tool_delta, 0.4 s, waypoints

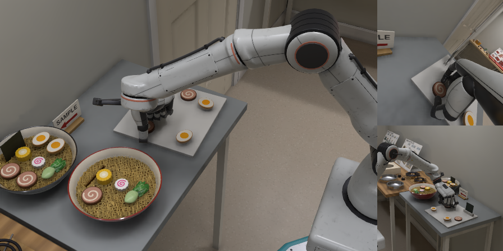R -131 945 962, -1 100 1, 11 -1 99, 28, tips 23 32 155, 24 100 156, 9 63 95, -14 58 85, -31 58 77. Camera 955, -1 70 72, 100 1 0

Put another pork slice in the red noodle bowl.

R500493469500500490485t500504499i500496499m500500500r499501499l500500500
